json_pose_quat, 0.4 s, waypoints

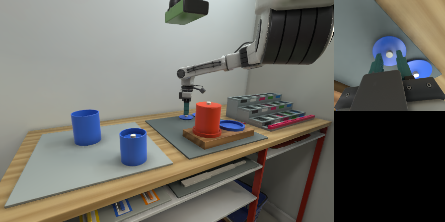R 936 -91 46, 0 0 -100, 87 -50 0, 32. Base. Camera 65 364 316, 90 -34 -26, -35 -94 2
{"arm": {"position": [0.936, -0.091, 0.046], "rotation": [0.002, -0.866, -0.500, 0.000], "gripper": 0.032}, "base": [0.000, 0.000, 0.000]}

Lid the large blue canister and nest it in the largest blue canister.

{"arm": {"position": [0.936, -0.090, 0.031], "gripper": 0.000}}
